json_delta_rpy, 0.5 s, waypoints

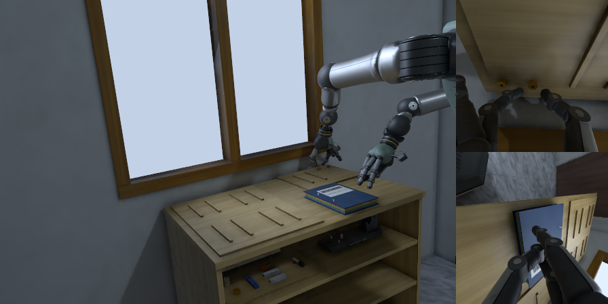R 339 265 66, -25 59 -77, -30 70 64, 0, tips 0 25 136, 23 9 155, 0 34 156, -23 9 156. L 734 324 43, 28 12 -95, -38 92 1, 27, tips 0 24 145, 23 -102 129, 0 -22 147, -23 -101 130. Base. Camera -843 782 495, 98 -2 -22, -4 -99 -10

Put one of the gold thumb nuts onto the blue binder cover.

{"right": {"position": {"x": 0.4, "y": 0.1, "z": -0.1}, "rotation": {"roll": 0.1, "pitch": 0.2, "yaw": 0.5}, "thumb": {"thumb_x": 0.0, "thumb_y": 5.7, "thumb_z": -4.9}, "index": {"index_x": 0.0, "index_y": -0.1, "index_z": 0.2}, "middle": {"middle_x": 0.0, "middle_y": -12.9, "middle_z": -2.1}, "ring": {"ring_x": 0.0, "ring_y": -0.1, "ring_z": 0.0}}, "left": {"position": {"x": -6.1, "y": -1.7, "z": -6.0}, "rotation": {"roll": 0.0, "pitch": -0.2, "yaw": 0.6}, "thumb": {"thumb_x": 0.0, "thumb_y": -0.4, "thumb_z": 0.1}, "index": {"index_x": 0.0, "index_y": -0.7, "index_z": -0.6}, "middle": {"middle_x": 0.0, "middle_y": -0.5, "middle_z": 0.9}, "ring": {"ring_x": 0.0, "ring_y": -1.4, "ring_z": -1.3}}, "base": {"forward": -0.3, "left": 0.2, "turn_left": 0.0}}
